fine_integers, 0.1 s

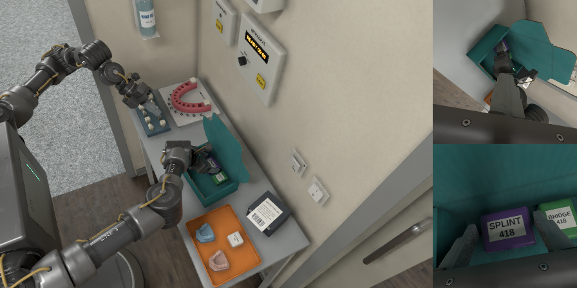R 703 73 39, 66 7 -74, 10 -100 0, 79. L 553 238 250, 54 -47 -69, 52 -45 72, 0. Base. Camera 354 -543 1122, 31 51 -80, 89 -45 5
70323,7301,3851,-28952,-1392,-11073,7892,55252,23848,24973,21619,9839,4175,0,0,0,0

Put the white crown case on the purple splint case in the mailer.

69837,7034,8276,-28962,-1395,-11062,7892,55201,23836,25010,21619,9837,4184,0,2,0,2
